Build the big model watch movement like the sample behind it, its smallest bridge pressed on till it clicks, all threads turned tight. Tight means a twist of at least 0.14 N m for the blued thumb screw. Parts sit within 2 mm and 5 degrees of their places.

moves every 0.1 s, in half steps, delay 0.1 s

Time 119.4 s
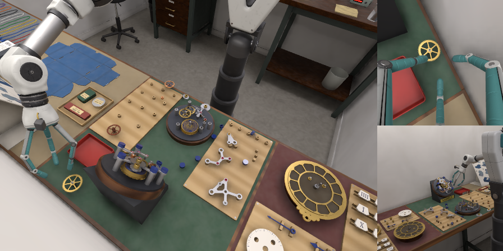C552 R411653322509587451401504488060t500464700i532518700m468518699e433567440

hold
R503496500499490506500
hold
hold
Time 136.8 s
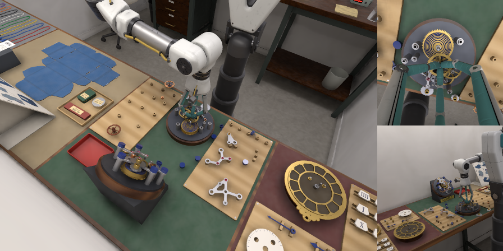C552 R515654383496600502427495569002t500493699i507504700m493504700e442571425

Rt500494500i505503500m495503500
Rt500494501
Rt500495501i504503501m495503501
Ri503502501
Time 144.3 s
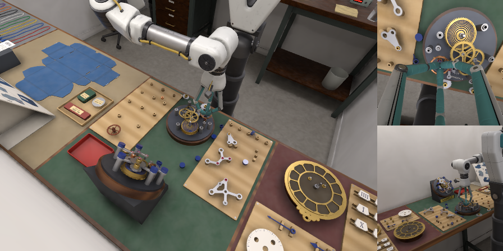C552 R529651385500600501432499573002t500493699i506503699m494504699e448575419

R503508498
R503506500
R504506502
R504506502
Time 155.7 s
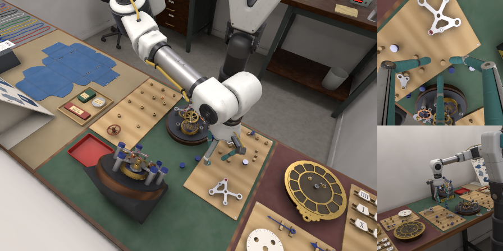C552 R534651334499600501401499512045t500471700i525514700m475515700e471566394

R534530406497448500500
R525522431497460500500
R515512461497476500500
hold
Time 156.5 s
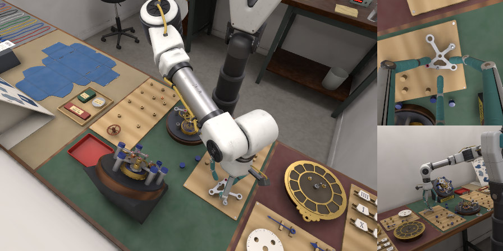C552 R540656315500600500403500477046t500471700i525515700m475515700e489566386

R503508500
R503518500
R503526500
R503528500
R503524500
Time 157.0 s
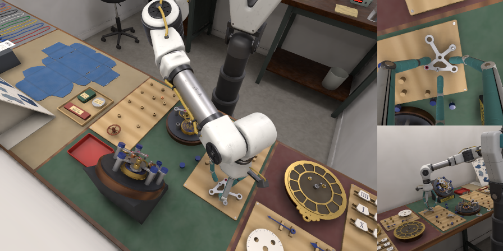C552 R541659315500600500403500477046t500471700i525515700m475515700e490568386

R503522500t500503500i498499500m502498500
R504516502t500504499i494497499m505497499
R504510502t500502500i498499500m502499500
hold
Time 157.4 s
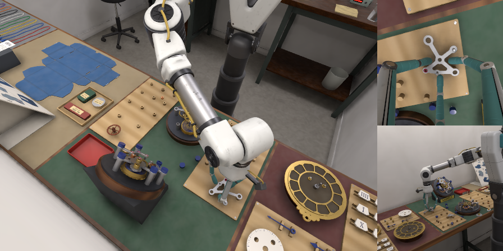C552 R541663314500600500403500477038t500474699i522513699m478513699e491569386

hold
Rt500503500i497498500m502498500
Rt500505500i495497500m504497500
Rt500505500m504497500
Rt500501500i499499500m501499500
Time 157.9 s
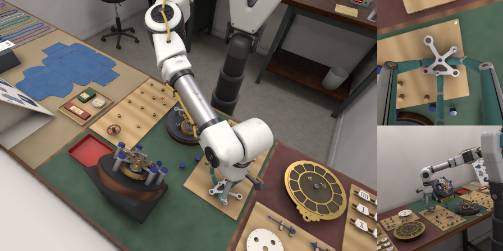C552 R541663315500600500403500477036t500476700i520512700m479512700e491570386

Rt500505499i494497498m506496498
Rt500509497i489494496m512493496
Rt500512496i485492494m515491494
Rm515491495
Rt500510497i487493496
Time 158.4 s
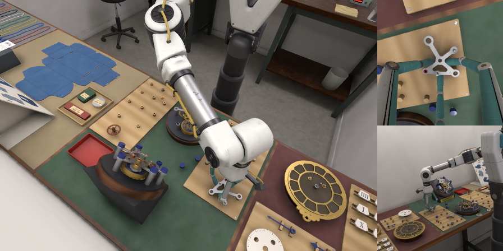C552 R541663314500600500403500477032t500478699i518511699m480512700e491570386

hold
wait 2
R499486506
R495474514
R487462533
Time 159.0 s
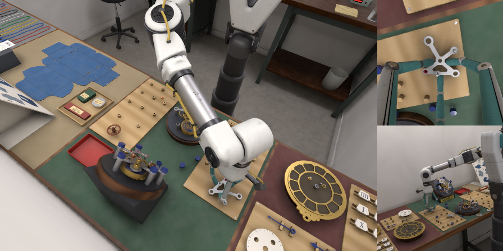C552 R541663315500600500403500477032t500478699i518510699m480512699e491570386

R476456551
R468450573
R457446588i487494496m514490495
R452446602
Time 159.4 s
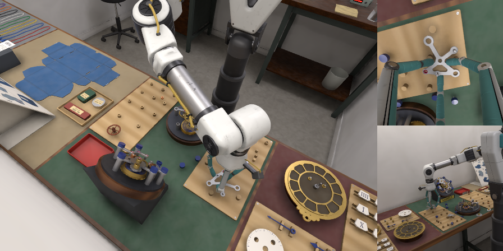C552 R538657321500600499403500477032t500478699i518510699m480512699e482567389

R448450613
R446456617
R444466621
R444478624
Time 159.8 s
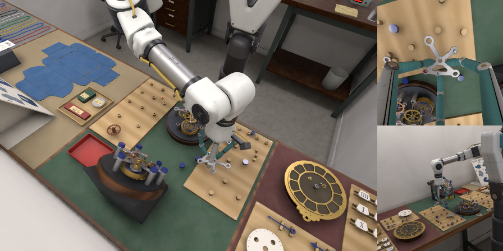C552 R529650337500600499403500477032t500478699i518511699m480512699e464564397

R444488624503498500500
R444494621
R448498616
R452504605503500500500
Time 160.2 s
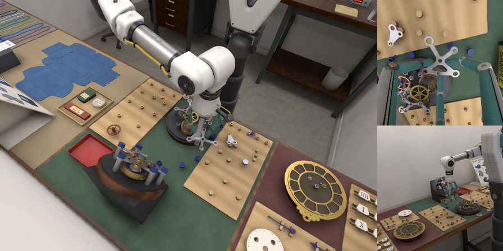C552 R520647356500600499403500476032t500478699i518511699m480512699e450562410

R459508592
R468510573
R477510555
R487506535503500500500
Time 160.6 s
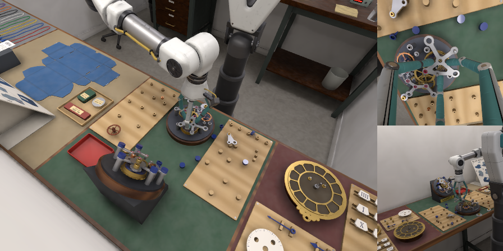C552 R513648371500600500403500476032t500478699i518511699m480512699e441562421

hold
R500500507i487495496m514489495
hold
hold
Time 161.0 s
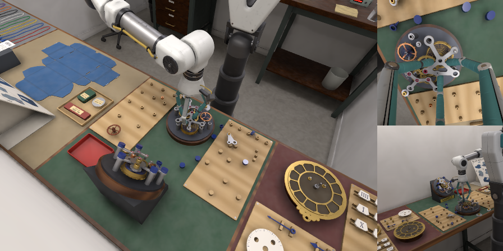C552 R511649376500600501403500476032t500478699i518511699m479512699e439562424

hold
hold
R503498500498496501500
R504500499498494501500m515491495
R504502499498492501500
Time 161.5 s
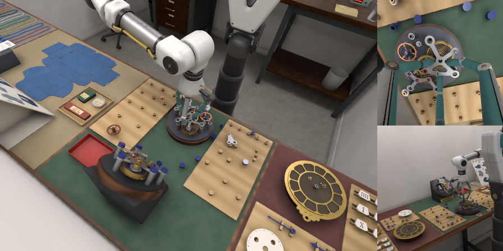C552 R511650376500600501403500476032t500478699i517512699m479512700e439562424

R504504499
R503506500
R503506500t499509498i488493497
R503508500
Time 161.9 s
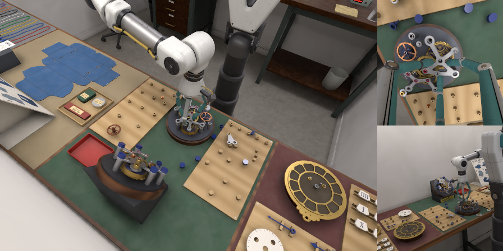C552 R511650376499600500404500473032t500478699i517512699m479512699e439562424

R503506500
R504506502
R504506502
R504506502
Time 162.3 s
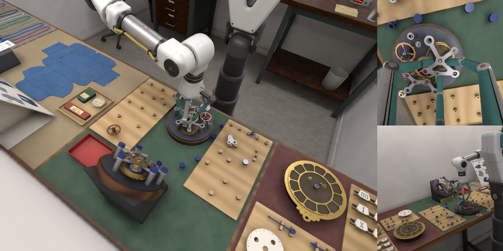C552 R511652376499600500404499473032t500478699i517511700m479512699e439563424

R503506500
R503506500
R501506502
hold
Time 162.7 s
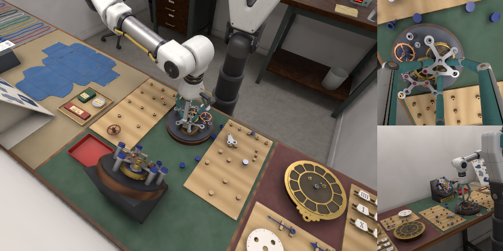C552 R511653376499600500404499473032t500478699i517511700m479512699e440564424

hold
R504500502
hold
Ri489494496m516491495
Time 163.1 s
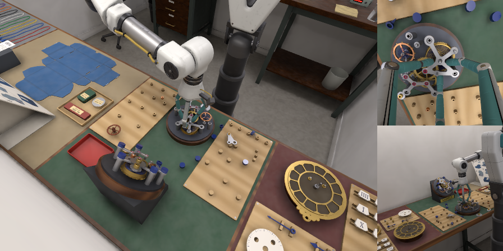C552 R511654376499600500404500473032t500478699i517511700m479512699e440564424

hold
Rt499507498i492495497m512493496
Rt500502499i497498499m504498499
Rt500499500i500501500m499500500
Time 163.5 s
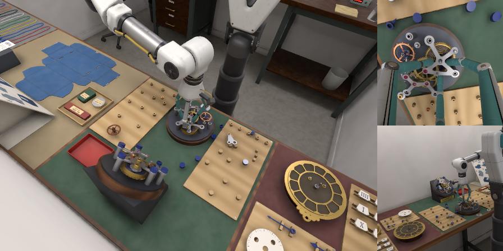C552 R511654376499600500404500473032t500478699i518511699m479512699e440564424

Rt500499500i501501500m499500500
Rt500498500i501501500m498501500
Rt500497500i502501500m498501500
Rt500496500i503501500m497502500
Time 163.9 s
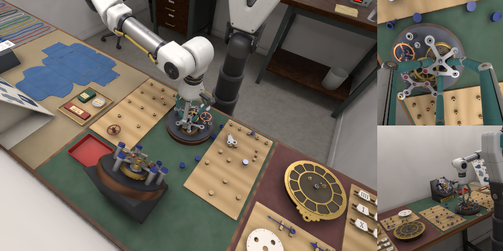C552 R511654376499600500404500473037t500476699i520512700m477513700e440564424

Rt500496500m498501500
Rt500497500
hold
R503494500
R503478500500502500500t500501500
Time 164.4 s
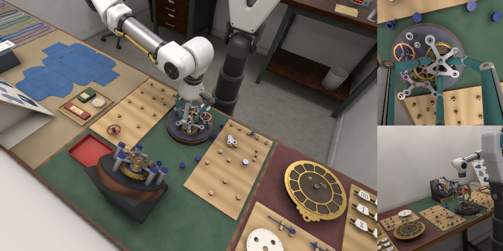C552 R511654376499600500404500473043t500471699i522513700m475514700e440564424

R507460500500504500500t500500501i503502500
R532452493500510500500
R563456484500518500500
R601470473500524500500i501500500
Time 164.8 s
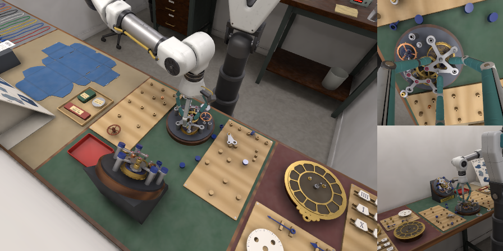C552 R512650376500600500403500474045t500471700i524515700m475514700e440563423

R624488468500530500500
R636508467500532500500t500499500
R638522467500532500500
R628538470498530501500
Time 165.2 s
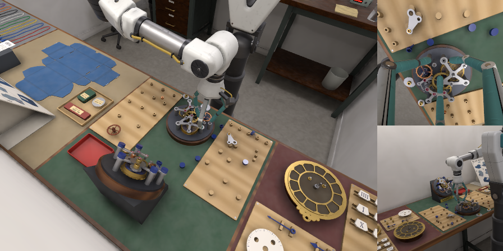C552 R528647371500600500401500489046t500471700i525515700m475514700e450565410

R615546472497528500500
R593546479497524500500
R569538485499518498500
R542524493
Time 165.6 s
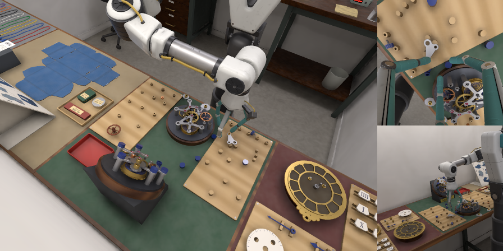C552 R547653366499600500400499504046t500470700i525515700m475514700e466572400

R522512496
hold
hold
hold
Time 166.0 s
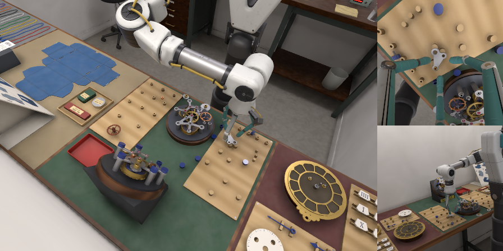C552 R552657365500600500400500509046t500470700i525515700m475514700e470575398

R503508500
R503518500
R503526500
R504528502
R504526502
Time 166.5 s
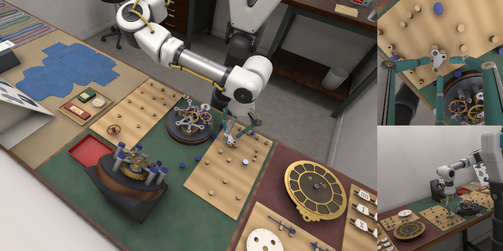C552 R552659365500600500400500509046t500470700i525515700m475514700e470576399

R503522500t500503500i498498500m502499500
R503516500t500505499i495497499m505497499
R503510500500502500500t500503500i498499500m502499500
hold
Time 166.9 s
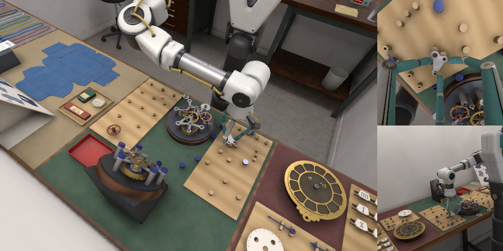C552 R552663365500600500400500509041t500473700i523513700m477513700e471578399

hold
R503500500
Rt500503500i497498500m503499500
Rt500506500i495497500m505497500
hold
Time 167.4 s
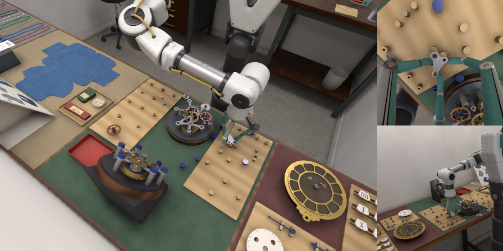C552 R552664365500600500400500510039t500474700i522513700m478513700e471578399

Rt500501500i500499500m505497500
Rt500500499m505497499
Rm505496499
Rt500506499i495497499
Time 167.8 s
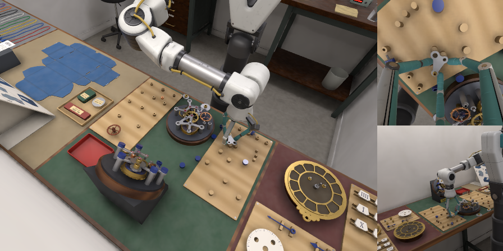C552 R552664365500600500400500509032t500476700i521512700m483510700e471578399

Rt500510498i489494497m507495497
Rt500510498i488493497m508495497
Rt500509498i493494498m508494497
Rt500508498m505495498
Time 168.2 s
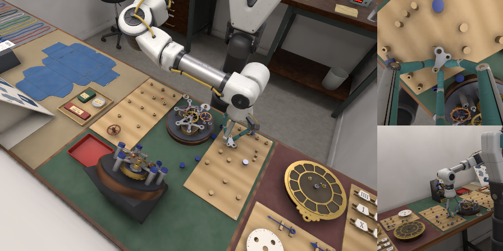C552 R552664365500600500400500509018t500482699i512508698m490507698e471578399

Rt500509498i499496500m504494499
Rt500509498m503493499
Ri498495499
Rt500509497m503492497
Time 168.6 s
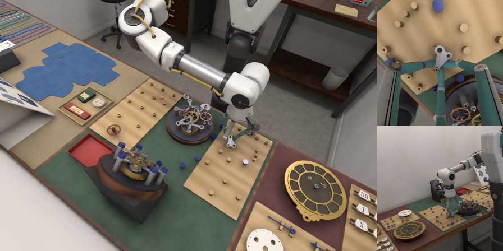C552 R552664365500600500400500509014t500483699i510508698m492507698e471578399

Rt500510497m503491497
R503496500
R503494500m503491498
R503490500m503490498
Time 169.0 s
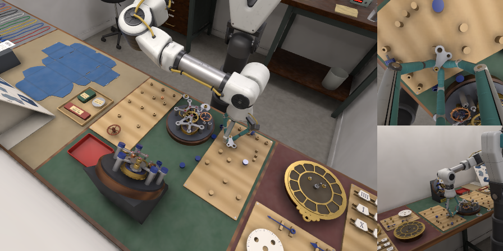C552 R552664365500600500400500509013t500483699i510507698m493507697e471578399

R501488502
R501482502
R501480502
R503482500
